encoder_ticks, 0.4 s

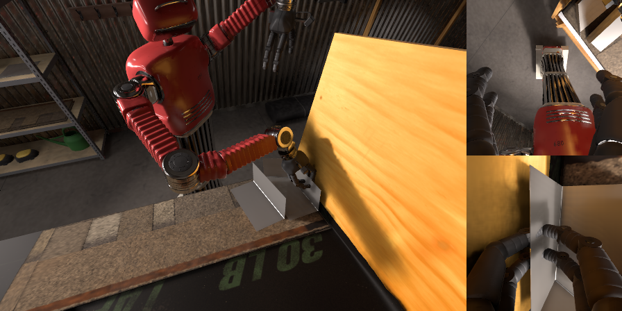R joints 83 28 -90 91 -129 68 19, 658 -86 1166, 58 7 -81, -49 -77 -41, 0, tips 18 -7 146, 18 5 145, -18 5 145, -18 -7 146. L joints 132 30 -93 92 -53 106 -24, 410 121 1505, 0 0 -100, 0 -100 0, 126, tips 18 74 147, 18 -74 147, -18 -74 147, -18 74 147. Torso joints 655. Camera 650 -603 1852, -34 55 -76, 87 50 -2
2989,2362,1025,3081,585,2827,2262,0,18,-7,146,18,5,145,-18,5,145,-18,-7,146,3548,2392,986,3095,1450,3250,1776,126,18,74,147,18,-74,147,-18,-74,147,-18,74,147,655

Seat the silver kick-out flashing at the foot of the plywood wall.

2982,2361,1024,3072,578,2815,2262,0,18,19,130,18,-26,124,-18,-26,124,-18,27,123,3547,2391,985,3092,1449,3251,1774,126,18,74,147,18,-74,147,-18,-74,147,-18,74,147,654
